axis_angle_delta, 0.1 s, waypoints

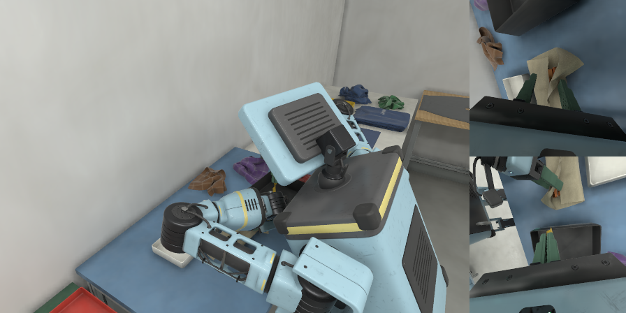R 369 -176 167, -13 25 -96, 99 0 -14, 1. L 386 -50 51, 52 -33 -79, -66 43 -61, 44. Base. Camera -28 707 821, 47 -72 -50, -84 -54 -1

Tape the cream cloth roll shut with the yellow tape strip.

right position: 0.0 0.1 0.0; rotation: 0.27 -0.96 0.07 0.6; gripper: 0.0
left position: 0.4 -0.1 -0.5; rotation: 0.31 0.55 0.78 0.1
base: 0.0 0.0 0.0
